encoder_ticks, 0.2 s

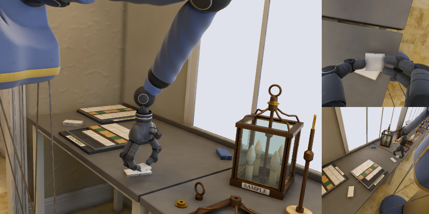R joints 69 94 -121 136 -46 -34 -49, 255 -497 54, 2 0 -100, -97 24 -2, 42, tips 0 -35 160, 15 29 160, -15 29 160. Torso joints 855. Base. Camera -726 -1179 553, 83 52 -22, 54 -84 6
2828,3113,671,3590,1526,1661,1491,42,0,-35,160,15,29,160,-15,29,160,855,0,0,2048

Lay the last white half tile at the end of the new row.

2825,3044,691,3619,1477,1625,1606,27,0,-28,157,15,23,158,-15,23,158,855,0,0,2048
